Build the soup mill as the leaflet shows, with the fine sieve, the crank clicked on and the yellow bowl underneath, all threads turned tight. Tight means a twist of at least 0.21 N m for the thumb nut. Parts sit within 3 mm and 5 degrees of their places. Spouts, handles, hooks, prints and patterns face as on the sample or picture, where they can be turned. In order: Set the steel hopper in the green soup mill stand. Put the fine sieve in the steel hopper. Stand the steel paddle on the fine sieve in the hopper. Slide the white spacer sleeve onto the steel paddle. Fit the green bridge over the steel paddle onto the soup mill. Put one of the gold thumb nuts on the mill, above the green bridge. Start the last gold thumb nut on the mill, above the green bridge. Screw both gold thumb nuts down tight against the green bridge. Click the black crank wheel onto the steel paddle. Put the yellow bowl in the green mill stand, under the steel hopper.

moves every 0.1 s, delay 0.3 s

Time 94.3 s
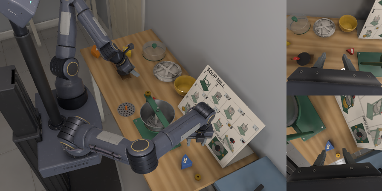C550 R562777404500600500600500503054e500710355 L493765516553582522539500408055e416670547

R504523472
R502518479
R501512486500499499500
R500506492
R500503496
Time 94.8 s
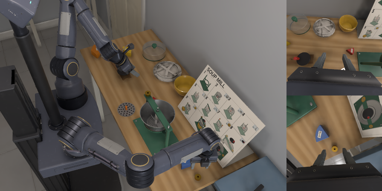C550 R566792386500600500600500504054e499718348 L493765516553582522539500408055e416670546

R499501498
R499500500
hold
hold
hold
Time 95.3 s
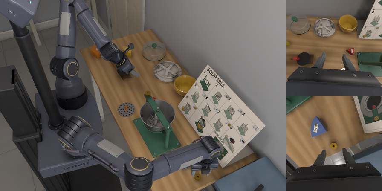C550 R566795383500600500600500505054e498719347 L493765516553582523539500408055e416670546

hold
R499498501
hold
R499499501
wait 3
R498501501
R498506501
R498511501
R498515501
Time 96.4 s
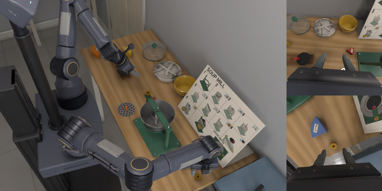C550 R566795383500600500600500505054e498719347 L493765516553582523539500408055e416670546

R498518502
R498518502
R499517501
R499512500
R499507500
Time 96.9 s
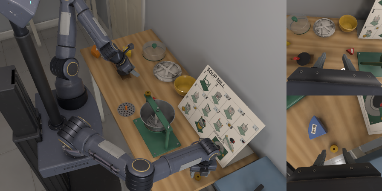C550 R565803384500600500600500505054e499723348 L493765516553582523539500408055e416670546

R499502500
R499501500
hold
hold
hold
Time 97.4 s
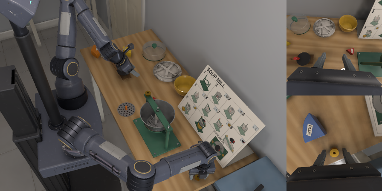C550 R565808384500600500600500505054e500726348 L493765516553582523539500408055e416670546

R499499501500500500460
R499499501500500500460
R499499500500500500460
R499499500500500500460
R499499500500500500464
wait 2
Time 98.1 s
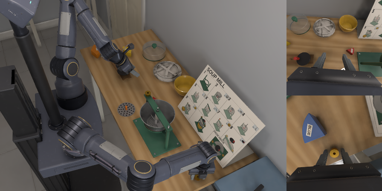C550 R565808384500600500600500505030e500726348 L493765516553582523539500408055e416670546

R499498500
R499494501
R498489502
R496481505
R493472508
R491463512
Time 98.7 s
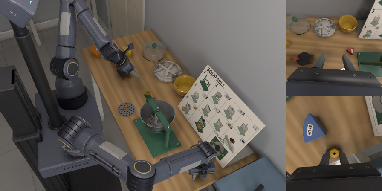C550 R565806384500600500600500505029e499725348 L493765516553582523539500408055e416670546

R487456515
R485451518e493475501
R482447520
R480448521
R478450521
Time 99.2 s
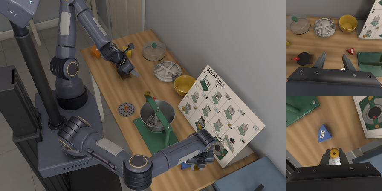C550 R560788391500600500600500505029e496713348 L493765516553582523539500408055e416670546

R475451523
R472456523
R468464524
R465470525
R466479523
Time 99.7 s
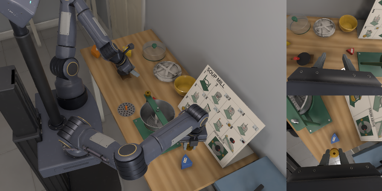C550 R549763402501600500600499505029e490698350 L493765516553582523539500408055e416670547

R469486522
R475491518e497494503
R483495513e500498502
R490497508
R495498505
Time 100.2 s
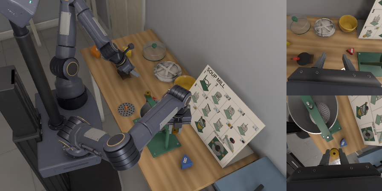C550 R534753413500600499600500505029e485689352 L493765516553582523539500408055e416670547

R497498503501499500500
hold
R499499500500500500500
hold
hold
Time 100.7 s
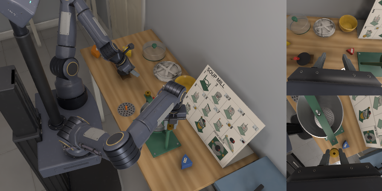C550 R531752416500600500600500506029e485688352 L493765516553582522539500408055e417670547

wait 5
R499500501
R498500503
R498502508
R498505512
R498507514
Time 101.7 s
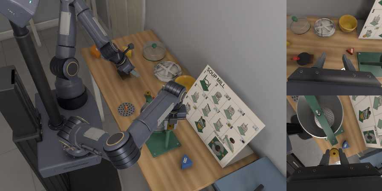C550 R531752417500600500600500506029e486688353 L493765516553582523539500408055e416670547

R498508513
R498508509
R499508504
R499507501
R499506500
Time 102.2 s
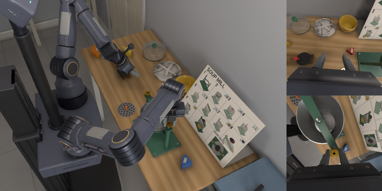C550 R531756423500600500600500506029e490690356 L493765516553582522539500408055e417670547

R499504500
R499503500
R499502500
hold
hold
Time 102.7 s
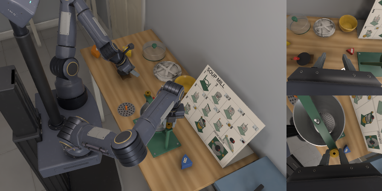C550 R531759423500600500600500506029e491691356 L493765516553582522539500408055e416670547

L500499498500500501488
L502498495499499502500
L508495488498497504500
L514491481496495507500
L518485472494493511500
L520479464492491514500e543514498
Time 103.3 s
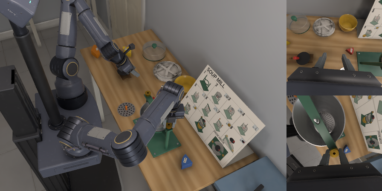C550 R531759423500600500600500506029e491691356 L494764514550584522541500409043e420671547

L519474459491490515500e546515493
L516472457491490515500e545513488
L512474455490490515500e543511483
L510479454490490514500e541512480
L508487456490491512500e538513479
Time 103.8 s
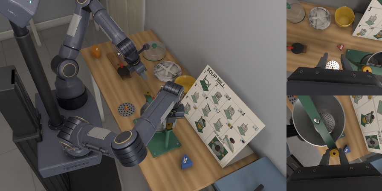C550 R531759423500600500600500506029e491692356 L504753496526595516554500416043e440677544

L506494458491492511500e534514480
L503500467493494508500
L501503476495496505500
L500503487497497503500
L500501494
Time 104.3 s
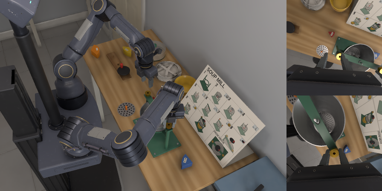C550 R531759423500600500600500506029e491691356 L508748474503600503566500425043e458683534

L499500497
hold
hold
hold
L499501500
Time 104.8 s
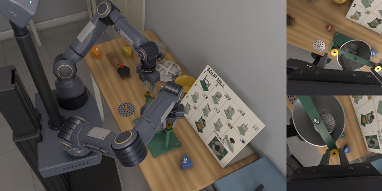C550 R531759423500600500600500506029e491691356 L508749470500600501568500427043e460684532

L499503500
L499508500
L499513500
L499518500
L499519500499500500500
L499516501
L499510500
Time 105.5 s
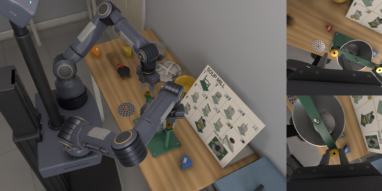C550 R531759423500600500600500506029e491691356 L508753470500600501568500427043e462685532

L499505500
L499502500
hold
hold
hold
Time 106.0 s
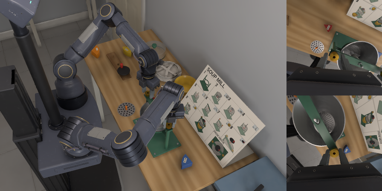C550 R531759423500600500600500506029e491691356 L508759470500600500568500427043e463687533

L499500500500500500460
L499500500500500500460
L499499500500500500460
L499499501
L499499501500500500460
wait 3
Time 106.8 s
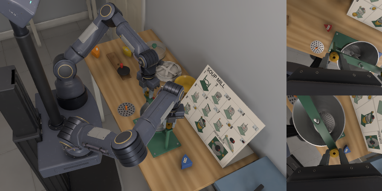C550 R531759423500600500600500506029e491691356 L508759470500600500568500427029e463687533

R499500500500511500500 L499500500500512499500
R499500500500531500500 L499500500500533500500e506511505
R499500500500547500500 L499500500500550500500
R499500500500553500500 L499500500500556500500
R499500500500554500500e494488507 L499500500500557500500e508518507
R500500500500553500500 L499500500500556500500
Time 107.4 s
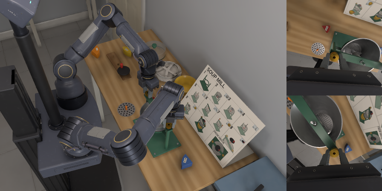C550 R531759423500600500598500479029e489688358 L508759470500600500545500410029e465690534

R500500499500553500500 L499500500500557500500
R500500499500553499500 L499500499500557500500e507516504
R499500499500554499500 L499500499500557500500
R499500499500554500500 L499500499500557500500
R499500499500554500500 L499500499500558500500e507516503
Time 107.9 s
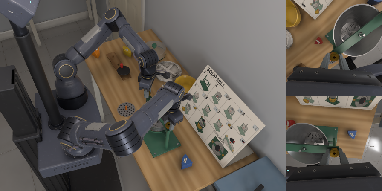C550 R531759423500600500549500413029e486683361 L508759470500600500457500410029e467697537

R499500499500553499500 L499500499500557500500
R499500499500553500500e496493507 L499500499500556500500e507517502
R499500499500554500500 L498500499500558500500
R499500499500553500500 L498500499500557500500
R499500499500555499500 L498500499500558500500e506514500
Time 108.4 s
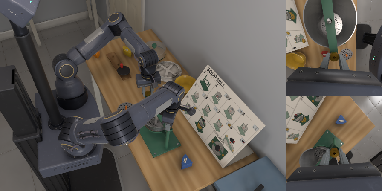C550 R531759423500600500449500414029e482676366 L508759470500600500400500498029e471706539

R499500499500553499500 L498500499500556500500
R499500499500554500500 L498500499500557500500e501502500
R499500499500553500500 L498500499500557500500
R499500499500553500500 L497500499500556500500
R499500499500541500500 L497500499500556500500e500499499
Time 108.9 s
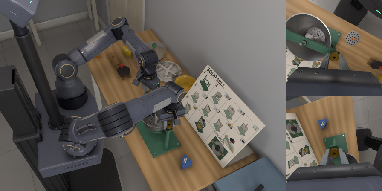C550 R531759423500600500400500491029e479671371 L508759470500600500444500583029e473711539

R499500499500522500500 L497500500501557500500
L497500500501558500500
L497500500501556501500
L497500500501545500500
L498500500501524500500
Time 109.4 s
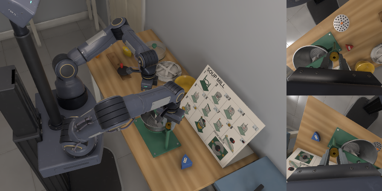C550 R531759423500600500416500555029e478669373 L508759470501600500540500592029e473712539

hold
hold
hold
R499500499500499500510 L498500500501500500510
R499500499500499500509 L498500500501500500509
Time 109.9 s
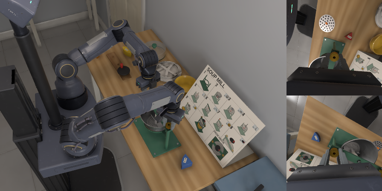C550 R531759423500600500416500555029e478669373 L508759470500600500580500561029e474714539

hold
L498499500
hold
hold
R498499501500487500500 L499500501500487500500
R499499501500466500500e505506493 L499500501500466500500e498496501
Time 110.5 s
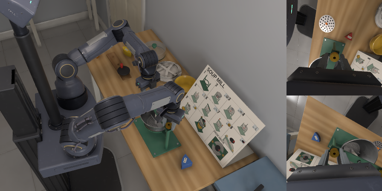C550 R531760422500600500416500555038e478669373 L508759470500600500580500561038e474714539

R499499500500449499500 L499499500499449500500
R500500499500443499500 L499499499499443500500
R499499500499441500500 L499499500500441500500e496487499
R499499501499442500500e509511490 L499499500500442500500
R500499501500441500500 L499499501500441499500
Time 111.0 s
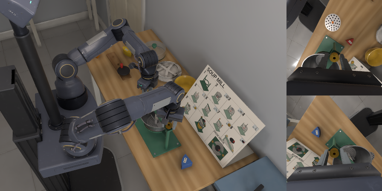C550 R531760422500600500402500518038e479671371 L508759470500600500550500587038e473712539

R499500500500442500500 L499500500500442499500
R499499500500442500500 L499499500500442500500e495487498
R499499501500441500500 L499499500499440500500
R499500501500442500500 L499499500499442500500
R499500501500442500500e509514490 L498500500500442500500
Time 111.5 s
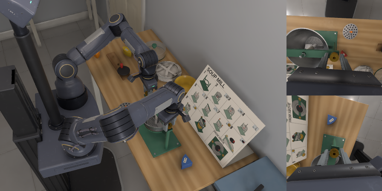C550 R531760422500600500443500418038e483676365 L508760470500600501442500582038e470703538

R499500500500441500500 L498500500500441500500
R499499500500443500500 L499499500500442499500e494487496
R498499501500442500500 L499499501500442500500
R498499501500441500500 L499499501500441500500
R499500501500441500500e510518491 L499499501500442500500
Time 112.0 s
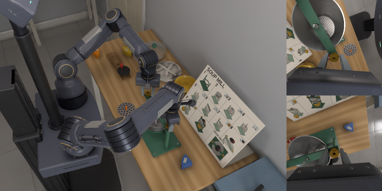C550 R531760423500600500540500408038e486683361 L508760470500600500400500493038e467695536

R498500500500442500500 L499499500500442499500
R498499500500442500500 L499500500500442499500
R498499500500442500500 L499499500500441499500e494487492
R499499501500441500500 L498499500500441500500
R499500500500441500500e510520494 L499499500499442500500
